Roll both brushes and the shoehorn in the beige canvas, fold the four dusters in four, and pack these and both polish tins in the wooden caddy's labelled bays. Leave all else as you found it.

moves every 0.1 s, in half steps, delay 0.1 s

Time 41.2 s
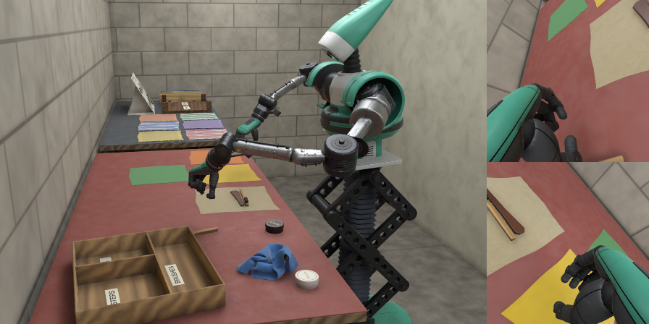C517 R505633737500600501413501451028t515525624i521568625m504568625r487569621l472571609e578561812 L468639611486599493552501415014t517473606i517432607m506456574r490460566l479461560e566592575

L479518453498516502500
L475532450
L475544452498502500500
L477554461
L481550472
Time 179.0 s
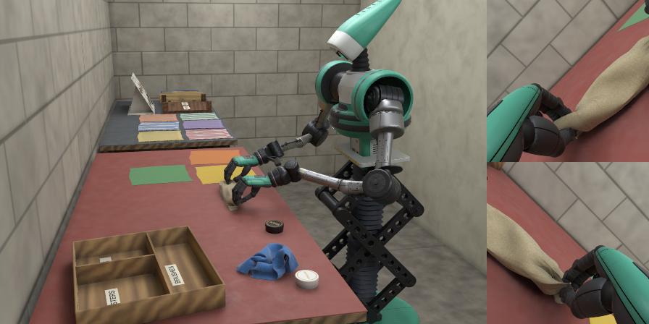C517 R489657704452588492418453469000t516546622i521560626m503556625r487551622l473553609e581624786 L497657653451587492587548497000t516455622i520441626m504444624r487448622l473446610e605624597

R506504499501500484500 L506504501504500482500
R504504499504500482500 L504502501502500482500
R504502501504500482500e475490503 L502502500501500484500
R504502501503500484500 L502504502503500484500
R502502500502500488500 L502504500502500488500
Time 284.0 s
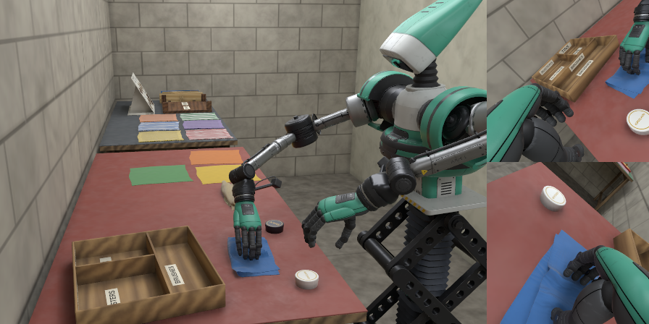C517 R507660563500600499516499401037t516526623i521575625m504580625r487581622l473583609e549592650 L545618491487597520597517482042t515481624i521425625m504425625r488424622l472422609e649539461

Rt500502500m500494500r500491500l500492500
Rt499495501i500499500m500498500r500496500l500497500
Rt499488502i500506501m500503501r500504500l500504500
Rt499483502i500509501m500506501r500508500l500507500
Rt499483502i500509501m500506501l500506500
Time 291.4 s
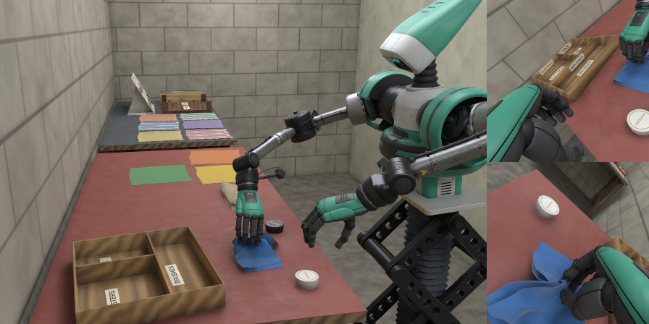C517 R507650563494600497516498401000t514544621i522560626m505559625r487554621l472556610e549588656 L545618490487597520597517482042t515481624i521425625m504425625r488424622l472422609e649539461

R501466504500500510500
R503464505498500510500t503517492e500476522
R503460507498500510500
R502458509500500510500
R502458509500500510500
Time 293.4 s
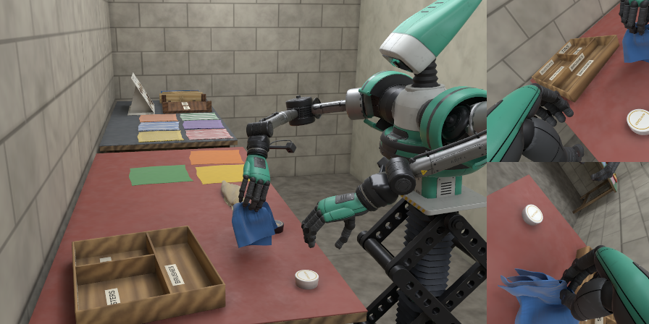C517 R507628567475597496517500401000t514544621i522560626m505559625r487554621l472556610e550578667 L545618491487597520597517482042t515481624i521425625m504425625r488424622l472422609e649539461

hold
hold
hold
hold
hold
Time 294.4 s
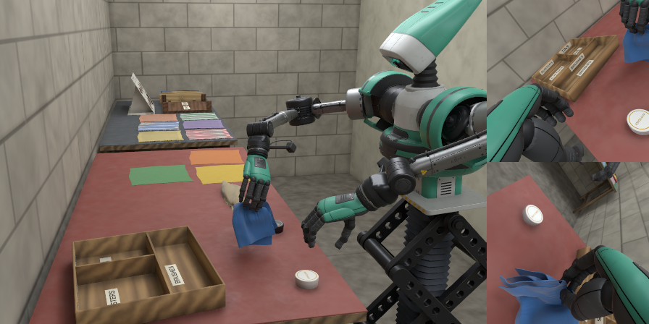C517 R507627567475597496517500401000t514544621i522560626m505559625r487554621l472556610e550578667 L545618491487597520597517482042t515481624i521425625m504425625r488424622l472422609e649539461

hold
hold
hold
hold
hold
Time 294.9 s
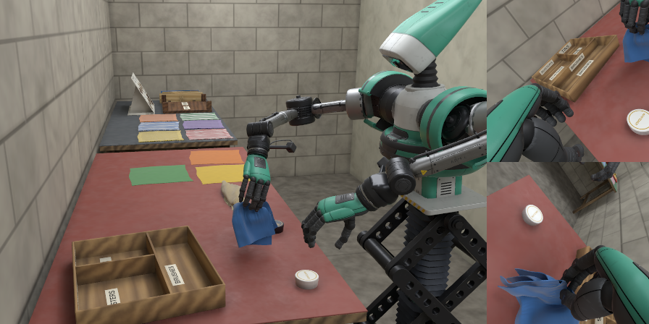C517 R507627567475597496517500401000t514544621i522560626m505559625r487554621l472555610e550578667 L545618491487597520597517482042t515481624i521425625m504425625r488424622l472422609e649539461

R497500504
R496502507498500500500
R496506511495500497500
R494508517493500496500
R491510523491500496500
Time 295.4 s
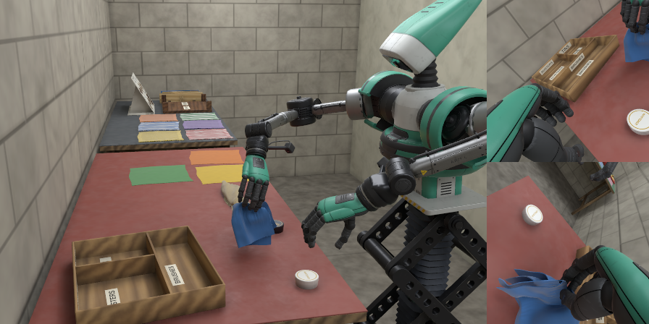C517 R506629569476597492517496401000t514544621i522560626m505559625r487554621l472556610e551579669 L545618490487597520597517482042t515481624i521425625m504425625r488424622l472422609e649539461

R491510523489500496500
R489512524489500496500
R489514526489500496500
R490514527489502496500
R490514527491500496500e514506519
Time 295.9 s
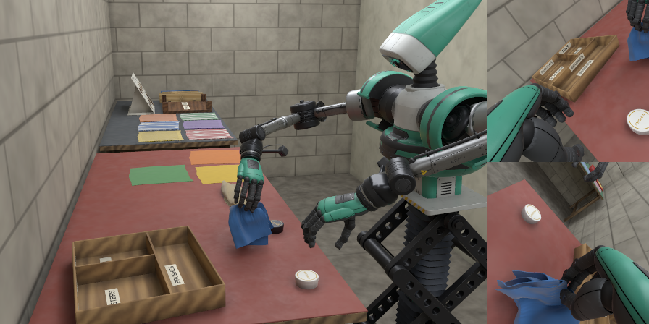C517 R504632576480596482516485402000t514544621i522560626m505559625r487554621l472555610e556583675 L545618491487597520597517482042t515481624i521425625m504425625r488424622l472422609e649539461

R490512527491500496500
R490514527491500496500
R490516527491498496500
R490518529493498496500
R490518529493500496500
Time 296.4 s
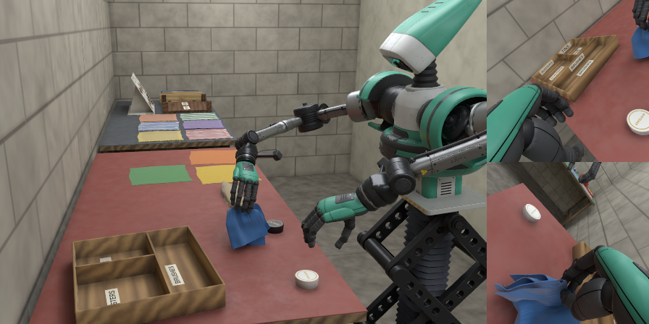C517 R501636583483595474516476404000t514544621i522560626m505559625r487554621l472555610e559587678 L545618491487597520597517482042t515481624i521425625m504425625r488424622l472422609e649539461

R492520529491500494500
R490518531491500494500
R490520531493498496500
R492520531493498496500
R492520529491500496500
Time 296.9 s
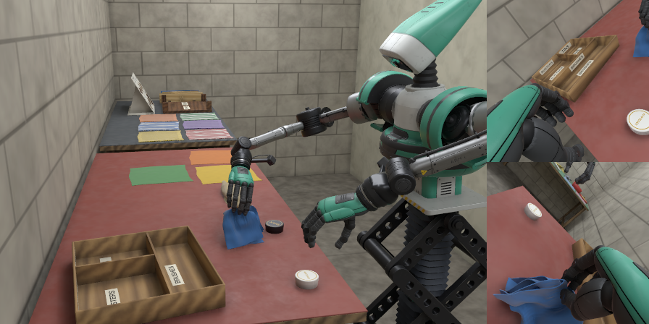C517 R499642591488593466515468407000t514545621i522560626m505560625r487554621l472555610e562591680 L545618491487597520597517482042t515481624i521425625m504425625r488424622l472422609e649539461

R492518529493500494500
R490518529493500494500
R492518529495498497500
R492518529495498497500
R494518529497498495500
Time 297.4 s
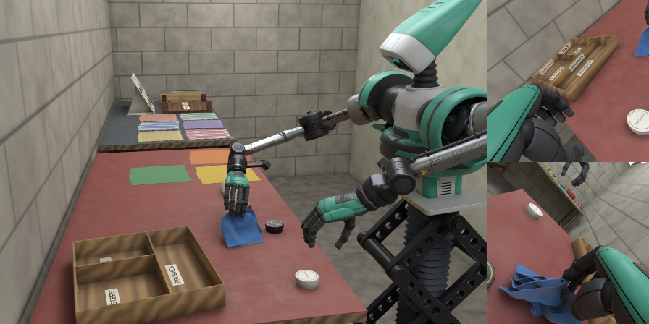C517 R497647599492591460515461409000t514545621i522560626m505560625r487554621l472555610e564594680 L545618491487597520597517482042t515481624i521425625m504425625r488424622l472422609e649539461

R494518529497498495500e499502496
R494520531495498495500e497502495
R491520533495498495500
R492520531497498495500
R492518529497498495500
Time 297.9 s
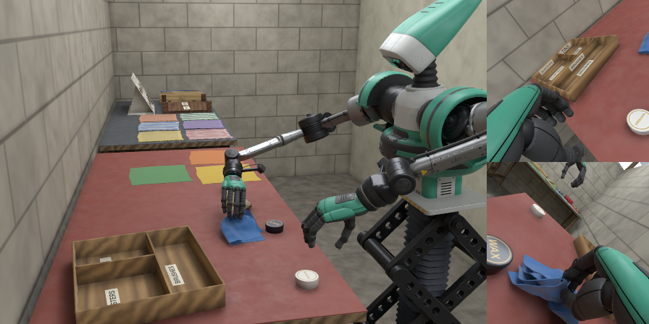C517 R495652607497590456515457411000t514545621i522560626m505560626r487554621l472555610e563596678 L545618491487597520597517482042t515481624i521425625m504425625r488424622l472422609e649539461

R494516527
R495514525496500497500
R496512522496500497500
R496512518498498498500t504516493
R498508512498498498500
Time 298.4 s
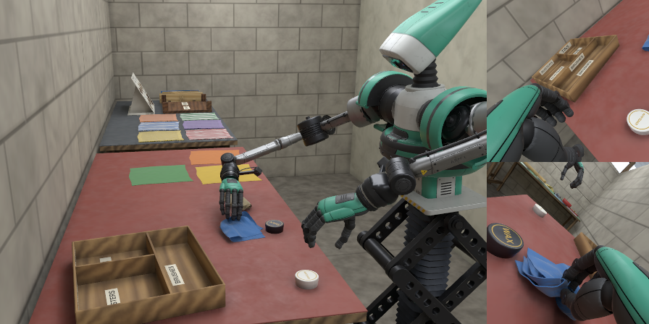C517 R494656614500588453514454412000t514545621i522560626m505560626r487554621l472555610e563598675 L545618491487597520597517482042t515481624i521425625m504425625r488424622l472422609e649539461

R498504508
hold
Rr501499500
hold
hold
L497502516498504500500t500494500i500506500m500506500r500506500l500506500
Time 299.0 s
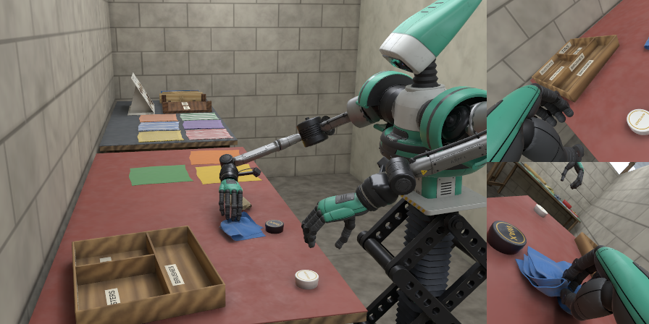C517 R494657614501588453514453413000t514545621i522560626m505560626r488554621l472555610e562598674 L545618491487597520597517482042t515481624i521425625m504425625r488424622l472422609e649539461

L491506533496508499500i500511500m500511500r500511500l500511500
L485512552494514499500t500494500i500507500m500505500r500506500l500505500
L480516567495520497500t500495500i500506500m500506500r500505500l500505500
L479518571495520497500t500496500
L480516567494518499500t500499500i500501500m500501500
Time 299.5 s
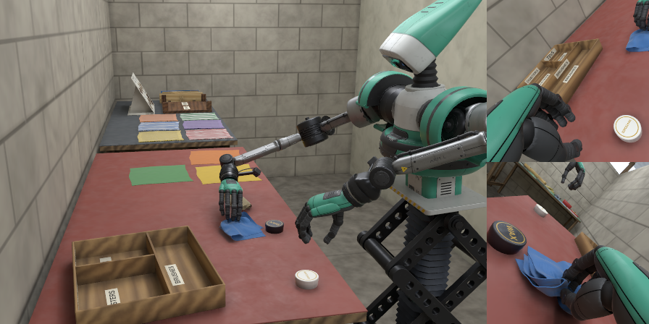C517 R494657615501588453514453413000t514545621i522560626m505560626r488554621l472555610e562598674 L541621505491598517594514468023t515473625i521435626m504435626r487434622l472432609e640546457

Ri498485494 L482512560494516499500t501492498i500505499m500503499
L484510550494512499500t500498500i500501500m500501500e484682499
L485510544494510501500
Rt504516493 L483510552494514501500i500498500m500499500
L481516565495516497500
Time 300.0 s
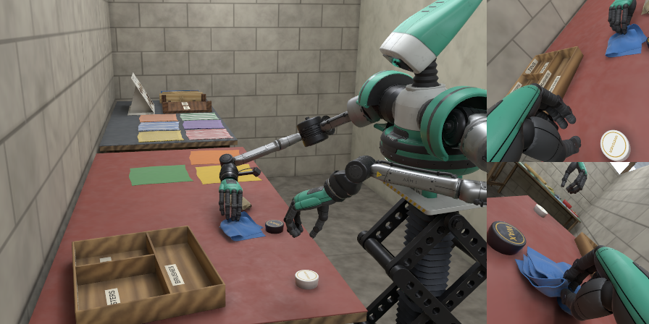C517 R494657614501588453514453413000t514545621i520560626m505560626r488554621l472555610e562598674 L537625519494599512589511455019t515471624i521437625m504436625r488435622l472433609e633585457

L478518579493520496500
L477518583490522498500
L475518583490522498500
L475518583492522498500
L477520583492524498500
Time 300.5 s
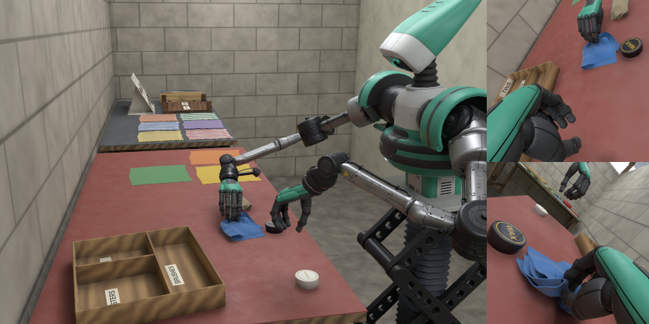C517 R494657614501588453514453413000t514545621i520561626m505560626r488554621l472555610e562598674 L530630541499600504578504437020t515471625i521436625m504436625r488435622l472433609e612604470

L477524583492524498500
L475526581494522499500
L474530576496522499500
L475534574498524498500
L475538574498524498500
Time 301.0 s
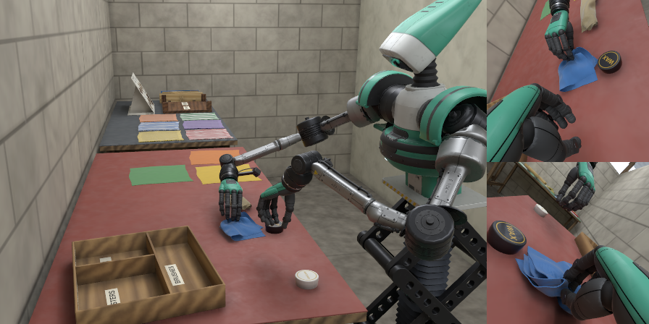C517 R494657614501588453514453413000t514545621i520561626m505560626r488554621l472555610e562598674 L524638563501600499561498421020t515471625i521436625m504436625r488435622l472433609e595610486

L475538574498524500500
L475538574498524500500
L475538574498524500500
L475536571500522500500
L477532565500520500500
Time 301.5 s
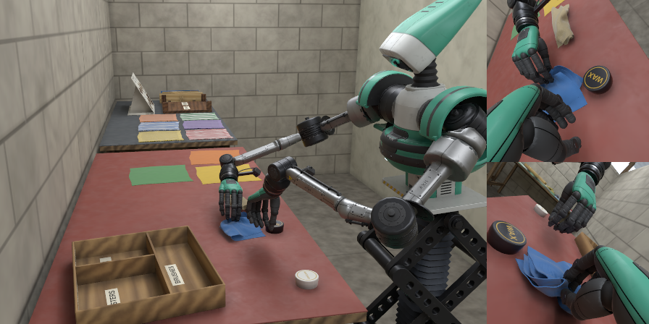C517 R494657615501588453514453413000t514545621i520561626m505560626r488554621l472555610e562598674 L517648583502600496542495409020t515471625i521436625m504436625r488435622l472433609e583612504

L484526550500516500500
L489518534500512500500
L494508517
hold
L500498498500500502500
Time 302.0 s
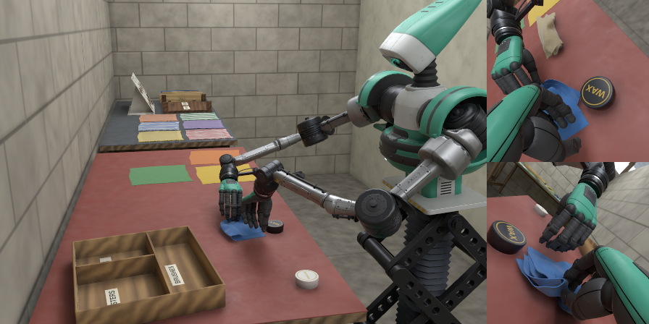C517 R494657615501588453514453413000t514545621i520561626m505560626r488554621l472555610e562598674 L514653592502600495533495406020t515471625i521436625m504436625r488435622l472433609e579611512

hold
L500500500
L500504500
L500508500
L500514500
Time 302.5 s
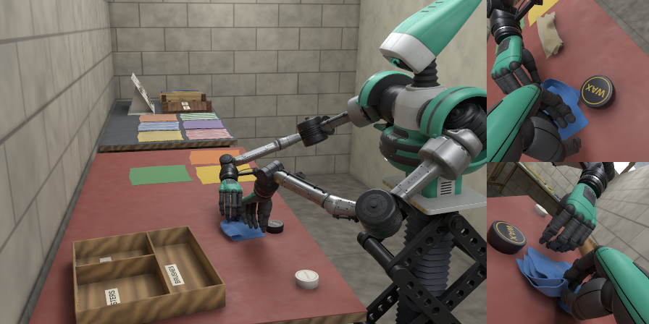C517 R494657615501588453514453413000t514545621i520561626m505560626r488554621l472555610e562598674 L514654592502600495533495406020t515471625i521436625m504436625r488435622l472433609e579611512

L502520500
L502522500
L502520500
L500516500
L500512500
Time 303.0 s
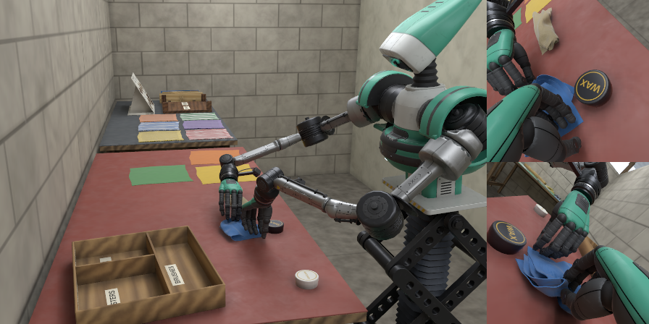C517 R494657614501588453514453413000t514545621i520561626m505560626r488554621l472555610e562598674 L514659592502600495533495406020t515471625i521436625m504436625r488435622l472433609e580612513

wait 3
Li500499501
hold
L500504498
hold
L500504498
Li500498500
L500504502
L501504506498498500500i500497501
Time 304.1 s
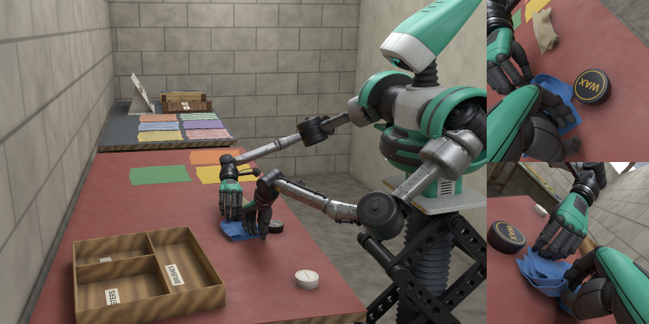C517 R494657614501588453514453413000t514545621i520561626m505560626r488554621l472555610e562598674 L514659592501600495533495406019t515471625i521437625m504436625r488435622l472433609e580613513

L500502510498496500500
L499502514500494500500
L497504516500494500500i500496501
L499504514500494500500i500495501
L499504514
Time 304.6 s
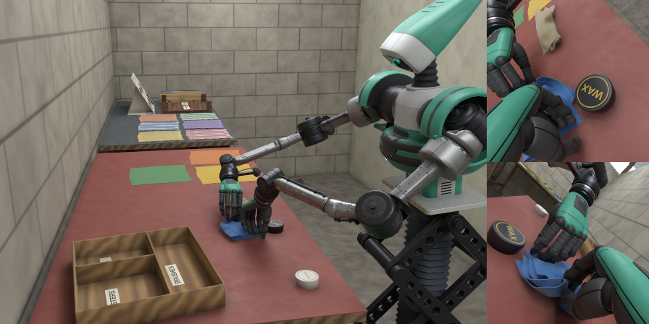C517 R494657614501588453514453413000t514545621i520561626m505560626r488554621l472555610e562598674 L514659595502600495538495407019t515471625i521438625m504436625r488435622l472433609e580613515

L499504514498496500500
L499502514498494500500i500494501
L499504514500494500500
L499504514500494500500
L499504514500494500500
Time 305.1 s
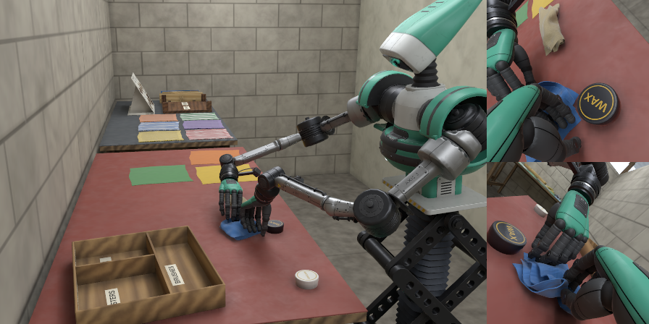C517 R494657614501588453514453413000t514545621i520561626m505560626r488554621l472555610e562598674 L514659599502600495542495409020t515471625i521436625m504436625r488435622l472433609e580613518

L500504512i501495501
L500504510498496500500
hold
L500504502
hold
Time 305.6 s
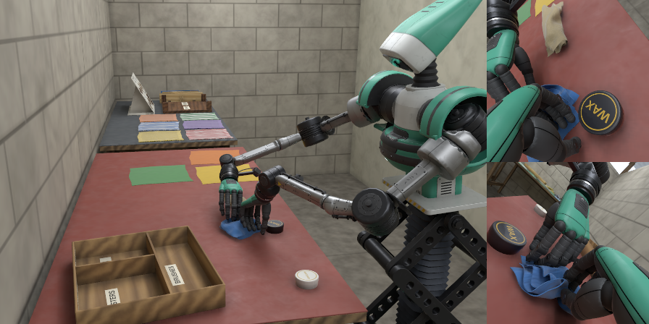C517 R494657614501588453514453413000t514545621i520561626m505560626r488554621l472555610e562598674 L514659601502600495544495411020t515471625i521435625m504436625r488435622l472433609e579613520

Li500496501
hold
R500500502502500500500t503510496i500488496m500494497r500502500l500502500
R500498502504500501500t502497501i500495498m499498499r500505500l500505500
R500496502506500499500t501486503i500502500m499503500r500510500l500506500 Li500497501
R500496502510500500500t501488503i500501500m500501500r500506500l500506500
R497496504514500501500t501483502i500508500m500507500r500508500l500508500
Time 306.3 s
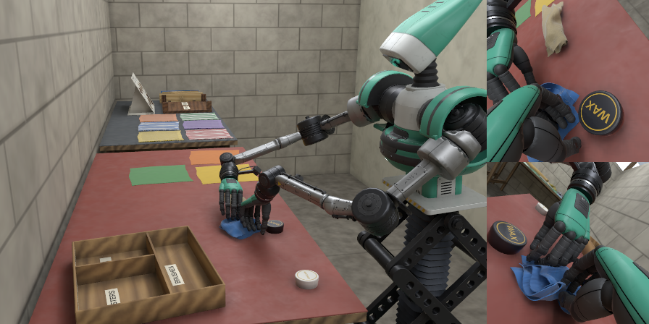C517 R494656615500591457514458410011t515535624i521561625m504561625r488562621l472562610e562596675 L514659601502600495544495411020t515471625i521435625m504436625r488435622l472433609e579613520

R497496505514498501500t500495501i500502500m500502500r500502500l500504500 L500504500
R499496506514498501500t500493500i500506500m500506500r500506500l500507500
R499496504516500499500t500499500i500502500m500502500r500502500l500503500 Li500497502
R499494504518500500500t500494500i500507500m500507500r500507500l500507500
R497492505516498501500t500499500i500502500m500502500r500502500l500502500
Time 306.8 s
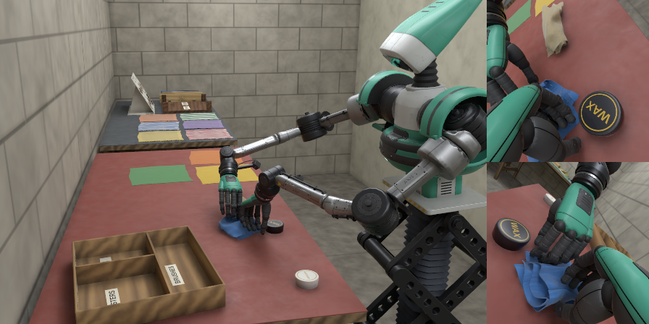C517 R493655617501596472515472405027t515526625i521568625m504568625r488568621l472570610e561593677 L514659601502600495544495411020t515471625i521436626m504436625r488435622l472433609e579613520

R499494506512498500500t500494500i500506500m500506500r500506500l501506500
R499494506510500500500t500498500i500501500m500501500r500502500l501502500 Li501496500
R498494508510500500500t500493500i500507500m500507500r500507500l500507500 Li501495500
R496494509511500498500t500499500i500501500m500502500r500501500l500501500
R496492509511500498500t500494500i500506500m500506500r500506500l500506499
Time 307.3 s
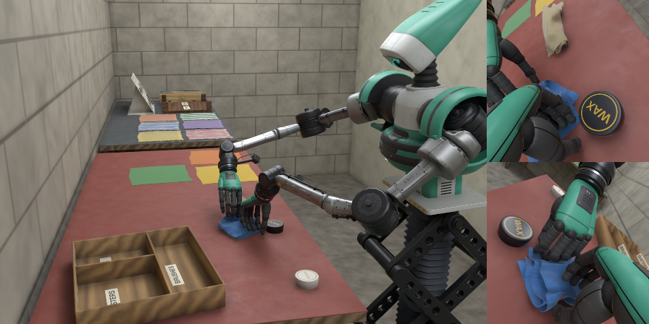C517 R493653619501598482516482403041t515519625i521575626m504575625r488575621l472577610e560590678 L513659601502600495544495411020t515471625i521436625m504436625r488435622l472433609e579613520

R498492510510500500500t500495500i500505500m500505500
R498490510510498500500m500504500l500505500
R498490510510500500500i500502500r500502500l500502500 Li500496501
R501488506506500499500
R502482509e500484510
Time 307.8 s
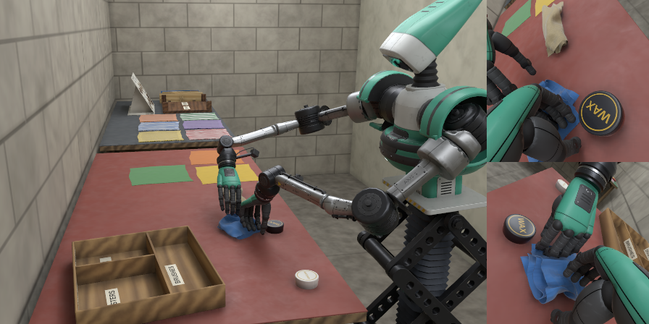C517 R493651622501600491516491402050t515515625i521579625m504579625r488580621l472582609e560587679 L514659601502600495544495411020t515471625i521436625m504436625r488435622l472433609e579613520

R502476509
R502474509
R503474507
R503478507 Li500496501
R501482504
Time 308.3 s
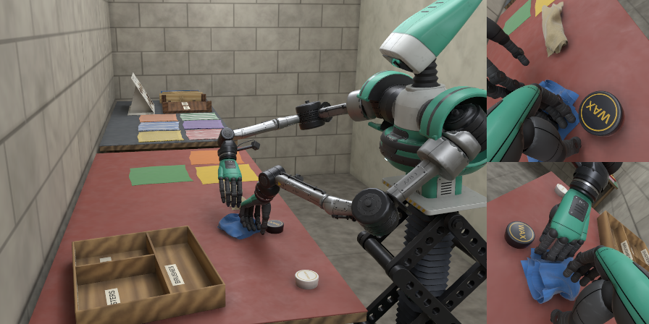C517 R493644624501600491516491402050t515515625i521579625m504579625r488580621l472582609e561584682 L514659601502600495544495411020t515471625i521436625m504436625r488435622l472433609e579613520

R500488502
R500494500
hold
hold
R501494506500504500500t500504500i500497500m500497500r500497500l500497500 L500498500t500503500i500494500m500497500r500498500l500498500
R501486515500510500500i500498500m500499500r500495500l500495500 L500492500t500508500i500487500m500492500r500492500l500492500
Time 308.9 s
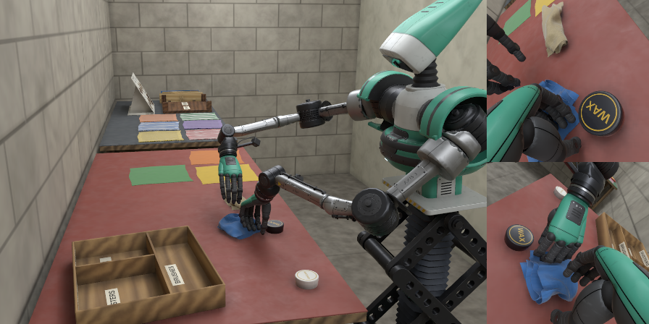C517 R494643624501600491516491402050t515515625i521579626m504579625r488580621l473582609e561583683 L514659601502600495544495411020t515471625i521435625m504436625r488435622l472433609e579613520

R501478523500518500500t501512498i500494499m500497499 L500484500t500509500i500485500m500491500r500491500l500491500
R502470529500524500500t500501500i500499500m500499500 L500476500t500507500i500494500m500493500
R505466534500528500500t501509498i500495499m500496499 L498472498i500501500
R505464536500530500500t500497500i500500501m500499500 L495472497i500504500
R505464536500530500500t500497500m500499500 L491478496500496500500
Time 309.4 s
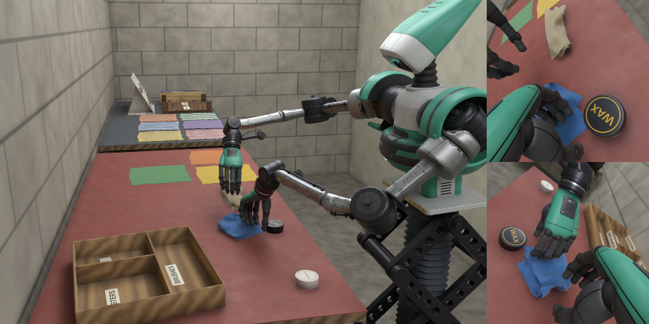C517 R494635632499600491495491401035t515524623i521574625m504575625r488575621l472577609e569579692 L513654601502600495544494411041t515480625i521424626m504426625r487426622l472424609e578611519

R505466536500528500500i500501500 L490486498500490500500
R505468536500528500500 L490490498500488500500
R505472534500530500500 L490492498500488500500
R506476532498530502500 L491494496500486500500
R506478530496528501500 L491494496498486500500
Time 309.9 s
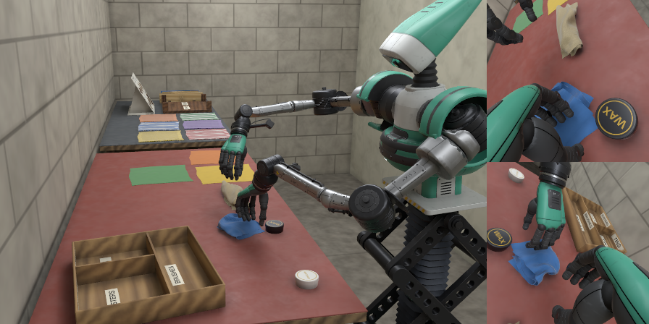C517 R495627641496600492468491406040t515519624i521574625m504575625r488575621l472577609e580573700 L510651600503600495553494415040t515481625i521425626m504426625r487425622l472423609e577611520

R504478529496528501500 L489494496498486498500
R504480529495528503500 L487494495500488500500
R506480532495528503500 L489494496500488500500
R506480530495528503500 L489494496500486500500
R507482528496528501500 L488494498500486500500
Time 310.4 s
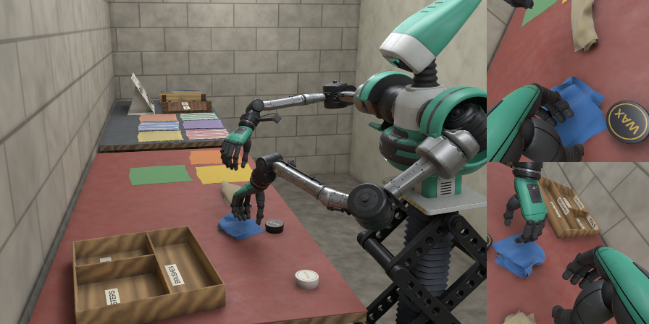C517 R496621650491599489444486418040t515519624i521574625m504575625r488575621l472577609e591568706 L507649599504600495563493423040t515481625i521425626m504426625r487425622l472423609e576610521

R505484526496526501500 L488494498500488500500
R504486521498520502500 L491494496500492500500
R503490515498512502500 L493496496500494500500
R501496506500506502500
hold
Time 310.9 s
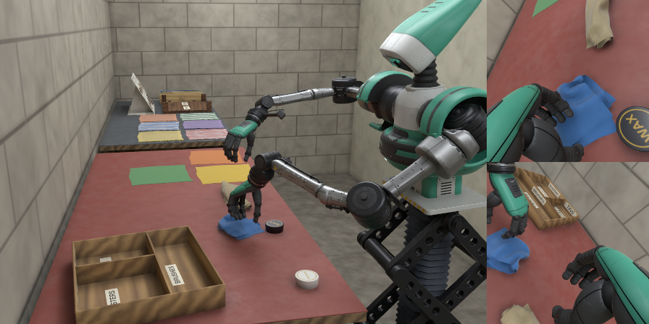C517 R497618655488598488430483431040t515519624i521574625m504575625r488575621l472577609e597564708 L505648598505600495570493429040t515481625i521425626m504426625r487425622l472423609e576609521

R500500500
hold
hold
L498500498
L497500495 B498499500
L495500493 B496498500
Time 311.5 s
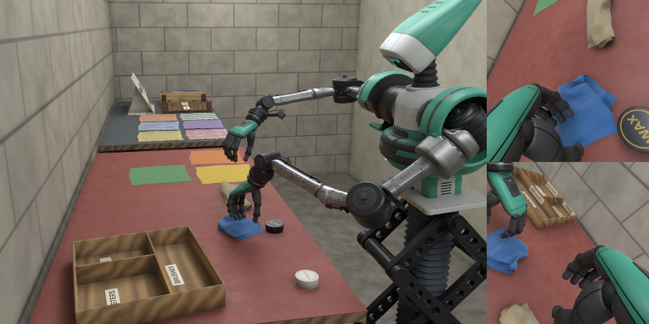C517 R497618655487599488430483431040t515519624i521574625m504575625r488575621l472577609e597564708 L504648598505600495570493428040t515481625i521425626m504426625r487425622l472423609e576609522

L493498493 B495497500
L491498492 B494496500
L488500489 B493495500
L486500487 B492494500
L485498485 B491494501
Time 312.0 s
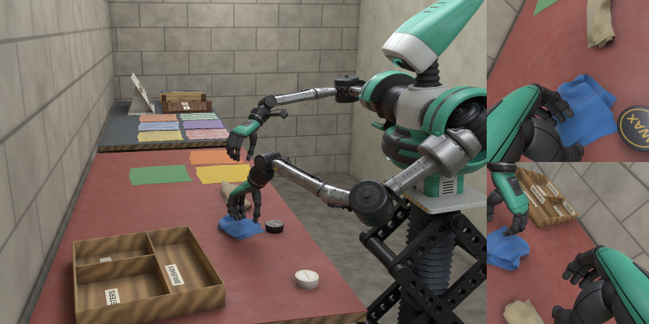C517 R500618658487599488430483431040t515519624i521574625m504575625r488575621l472577609e600564711 L505648598505600495569493428040t515481625i521425626m504426625r487425622l472423609e578608524

L483498484 B490493501
L481498482 B489493500
L481500482 B488492500
L480500480 B488492500
L478498479 B487491500
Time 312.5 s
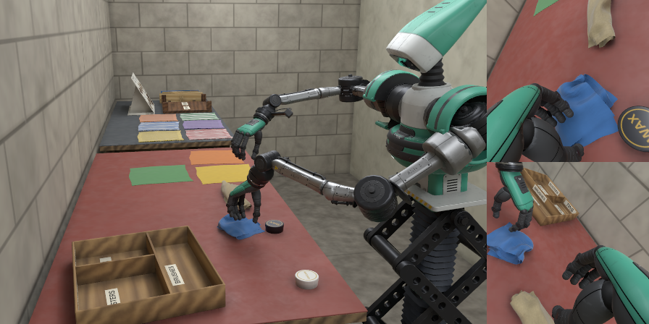C517 R505618662487599488430483431040t515519624i521574625m504575625r488575621l472577609e605564716 L505648598505600495570493429040t515481625i521425626m504426625r487425622l472423609e582606528

L476498479 B487491500
L478500479 B486491501
L478498477 B486491501
L478498477 B486491500
L478500477 B487491500
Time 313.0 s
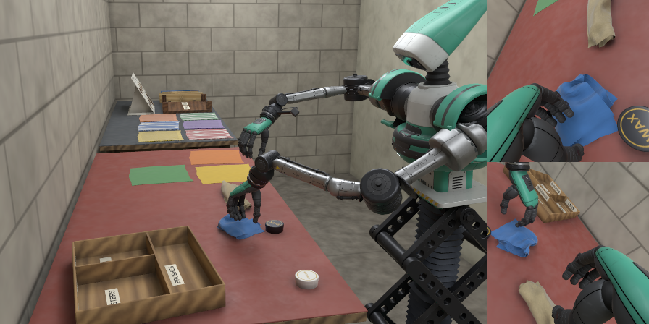C517 R512618668487599488430483431040t515519624i521574625m504575625r488575621l472577609e611564722 L505648598505600495570493429040t515481625i521425626m504426625r487425622l472423609e587604534

L476500479 B487491500
L476498479 B487491501
L479498481 B488492501
L481500482 B489492500
L481500482 B489493500
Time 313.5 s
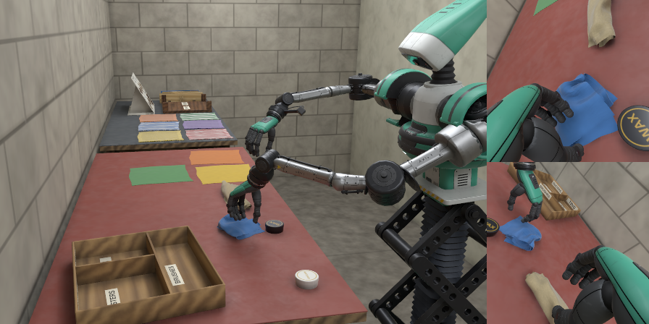C517 R518618674487598488430483430040t515519624i521574625m504575625r488575621l472577609e617564728 L505648598505600495570493429040t515481625i521425626m504426625r487425622l472423609e591600541

L483500482 B490493500
L487498485 B491494500
L486498487 B492495500
L488500489 B493496500
L492500490 B495496500
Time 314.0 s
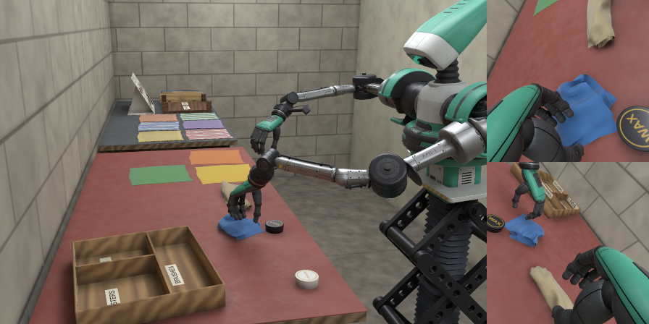C517 R522618678487598488430483430040t515519624i521574625m504575625r488575621l472577609e621564731 L505648598505600495570493429040t515481625i521425626m504426625r487425622l472423609e594598546

L493500493 B496497500
L493500494 B497498500
hold
hold
hold
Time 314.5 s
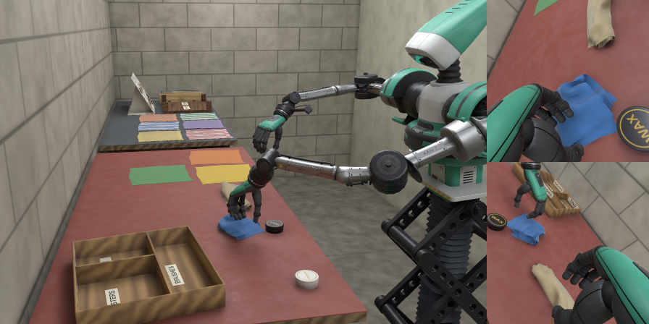C517 R524618680487598488430483430040t515519624i521574625m504575625r488575621l472577609e623564733 L505648598505600495570493429040t515481625i521425626m504426625r487425622l472423609e594597548

L500506500
L500512500
L502520500
L502528500
L500530500
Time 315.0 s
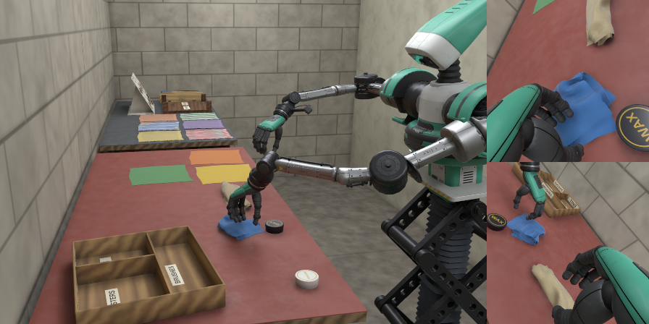C517 R524618680487599488430483430040t515519624i521574625m504575625r488575621l472577609e623564732 L505651598505600495570493429040t515481625i521425626m504426625r487425622l472423609e595598549

L500530500e498496502
L500524500
L500516498
hold
hold
